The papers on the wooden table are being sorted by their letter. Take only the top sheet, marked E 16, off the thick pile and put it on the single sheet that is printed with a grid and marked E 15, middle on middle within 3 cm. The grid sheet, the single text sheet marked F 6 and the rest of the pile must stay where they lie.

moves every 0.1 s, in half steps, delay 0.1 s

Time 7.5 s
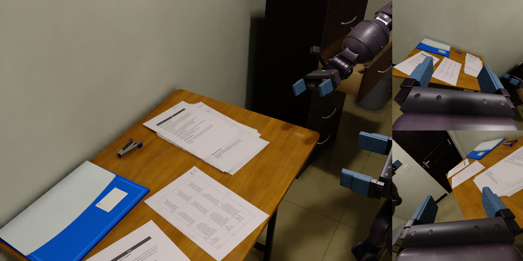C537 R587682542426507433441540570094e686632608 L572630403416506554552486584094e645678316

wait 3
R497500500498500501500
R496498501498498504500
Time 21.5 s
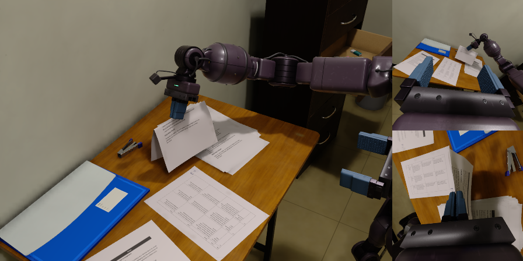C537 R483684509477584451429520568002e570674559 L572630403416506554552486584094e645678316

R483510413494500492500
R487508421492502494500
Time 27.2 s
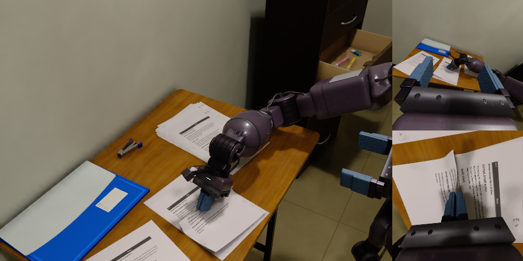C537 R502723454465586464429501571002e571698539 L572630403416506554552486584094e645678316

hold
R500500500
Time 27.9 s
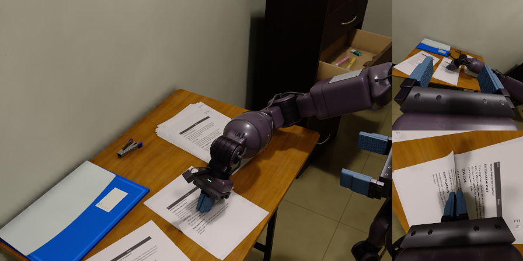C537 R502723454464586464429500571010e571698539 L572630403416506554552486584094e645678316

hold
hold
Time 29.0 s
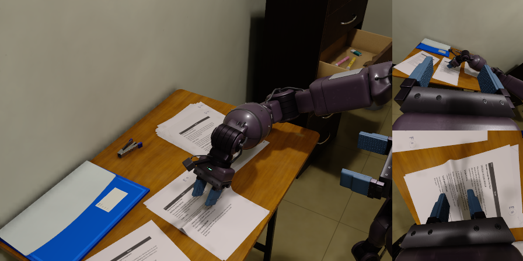C537 R503711455464586464429500571040e569694539 L572630403416506554552486584094e645678316

R514416514
R515426516
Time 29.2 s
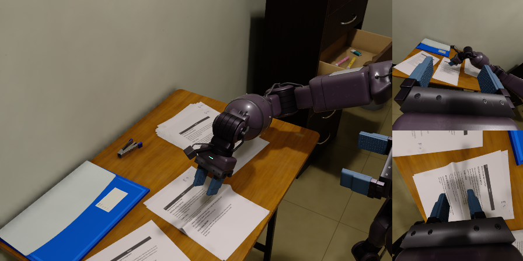C537 R504702456464586464429500571040e568690540 L572630403416506554552486584094e645678316

R515440516
R511458514
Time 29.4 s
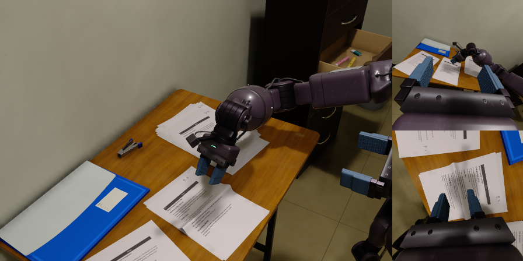C537 R505694458464586464429500571040e567686542 L572630403416506554552486584094e645678316

R510472510
R505486506
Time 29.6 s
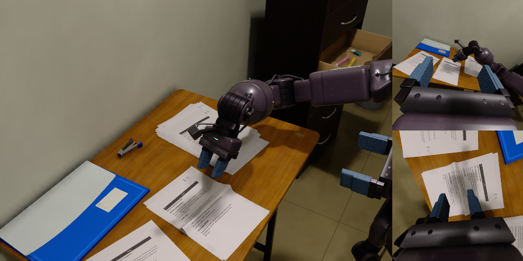C537 R507690459464586464429500571040e567684543 L572630403416506554552486584094e645678316

hold
hold
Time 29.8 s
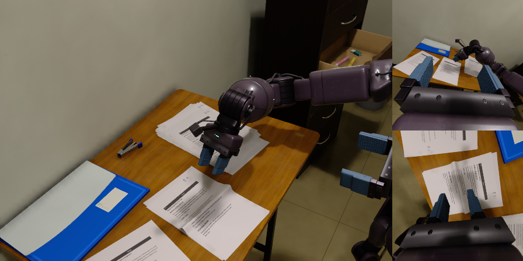C537 R507689460464586464429500571040e567683544 L572630403416506554552486584094e645678316

hold
hold
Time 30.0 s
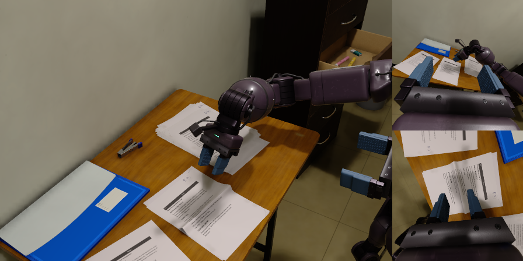C537 R507689460464586464429500571040e567683544 L572631403416506554552486584094e645678316

hold
hold
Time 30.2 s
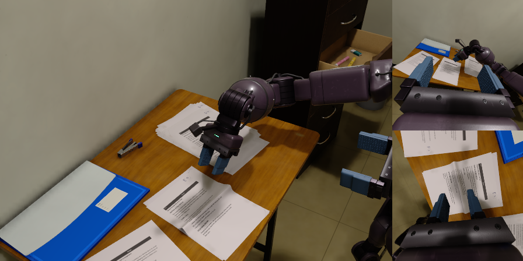C537 R507689460464586464429500571040e567683544 L572630403416506554552486584094e645678316

hold
hold
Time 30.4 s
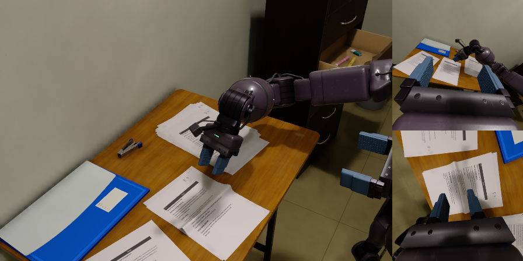C537 R507689460464586464429500571040e567683544 L572630403416506554552486584094e645678316

hold
hold
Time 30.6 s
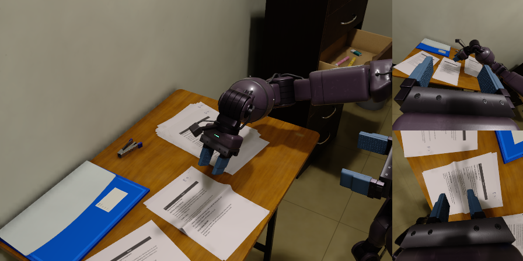C537 R507689460464586464429500571040e567683544 L572630403416506554552486584094e645678316

done
